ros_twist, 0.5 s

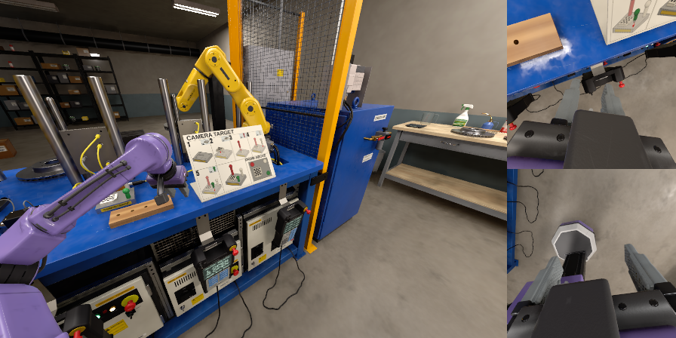R 425 -272 1198, 1 0 -100, 1 -100 0, 94. L 457 463 1036, 43 23 -87, 48 -88 0, 34. Base. Camera 129 38 1354, 82 38 -44, 42 -91 0

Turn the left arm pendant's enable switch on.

right_twist: {linear: {x: 0.003, y: 0.002, z: -0.001}, angular: {x: 0.00, y: 0.00, z: 0.00}}
right_gripper: {position: 0.094}
left_twist: {linear: {x: -0.003, y: 0.003, z: 0.000}, angular: {x: 0.00, y: 0.00, z: 0.00}}
left_gripper: {position: 0.034}
cmd_vel: {linear: {x: -0.045, y: 0.000}, angular: {z: 0.081}}
